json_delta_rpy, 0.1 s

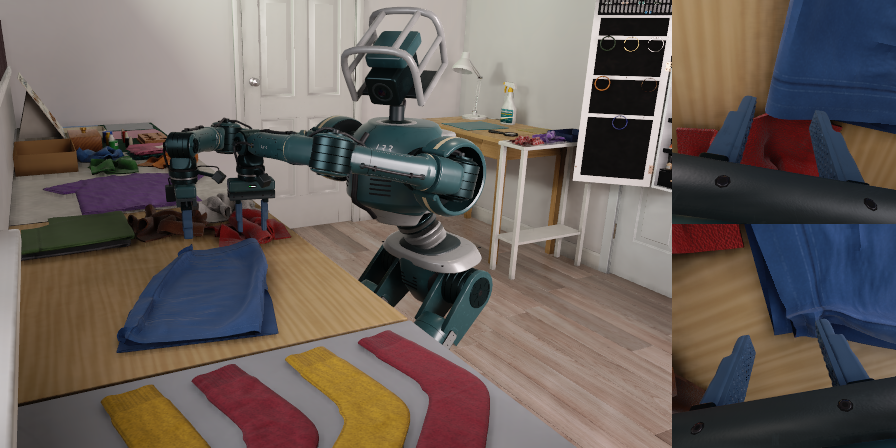R 516 -203 868, 0 1 -100, 34 94 1, 54. L 372 -141 869, 2 2 -100, 94 -34 1, 48. Base. Camera 1070 1153 1337, -57 -77 -30, -81 59 1

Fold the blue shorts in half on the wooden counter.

{"right": {"position": {"x": -0.4, "y": 1.0, "z": -2.3}}, "left": {"position": {"x": 0.5, "y": -0.4, "z": -2.3}, "rotation": {"roll": 0.0, "pitch": -0.3, "yaw": 0.0}}}
